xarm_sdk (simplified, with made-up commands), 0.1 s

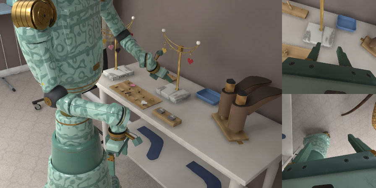R 372 -296 99, 0 0 -100, 0 -100 0, 110. L 387 325 167, 36 62 -69, 86 -51 0, 49. Base. Camera 723 -1097 881, -28 83 -49, 94 33 2
right.set_servo_cartesian([371.6, -295.7, 99.2, -179.9, 0.0, 0.0])
right.set_gripper_position(850)
left.set_servo_cartesian([387.0, 324.6, 167.0, -179.7, -46.1, 59.4])
left.set_gripper_position(382)
base.move(0.0, 0.0, 0.0)

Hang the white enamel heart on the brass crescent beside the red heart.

right.set_servo_cartesian([371.6, -295.6, 99.3, -180.0, 0.0, 0.0])
left.set_servo_cartesian([354.2, 310.9, 141.8, -179.4, -32.7, 59.2])
base.move(0.0, 0.2, 0.0)
